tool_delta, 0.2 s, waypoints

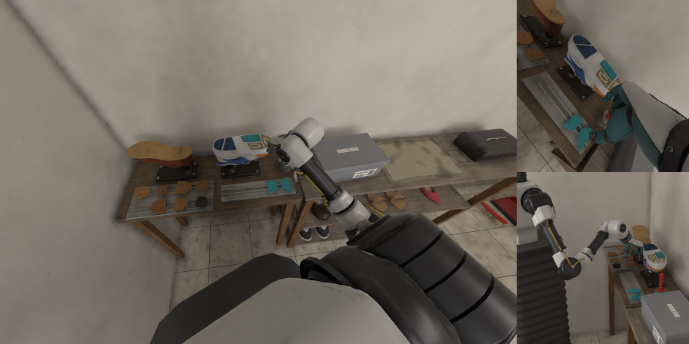R 68 532 482, 0 100 0, -48 -1 88, 45, tips 15 6 125, 15 88 125, 6 44 75, -10 40 67, -22 39 60. Base. Head -30 52. Camera 755, 0 79 62, 100 0 0

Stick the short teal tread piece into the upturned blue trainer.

R501501542500500500501t500500500i500500500m500500499r500500500l500500500 B500500500 E500500
